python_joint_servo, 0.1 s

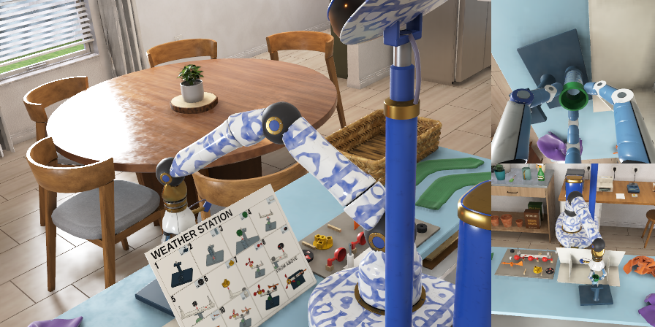R joints -7 45 22 79 -18 58 -110, 578 190 126, 0 0 -100, -78 62 0, 39, tips 0 -26 146, 24 14 146, -24 15 146. Torso joints 584. Base. Camera -583 975 1048, 67 -60 -43, -70 -71 -10
arm.servo_j([-0.115, 0.794, 0.379, 1.383, -0.312, 1.018, -1.916])
arm.gripper.move(0.039)
arm.move_thumb(0.000, -0.026, 0.146)
arm.move_index(0.024, 0.014, 0.146)
arm.move_middle(-0.024, 0.015, 0.146)
torso.move(0.584)
base.move(0.000, 0.000, 0.000)

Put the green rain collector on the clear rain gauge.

arm.servo_j([-0.119, 0.805, 0.376, 1.381, -0.316, 1.013, -1.913])
arm.gripper.move(0.024)
arm.move_thumb(0.000, -0.014, 0.141)
arm.move_index(0.009, 0.006, 0.140)
arm.move_middle(-0.009, 0.004, 0.139)
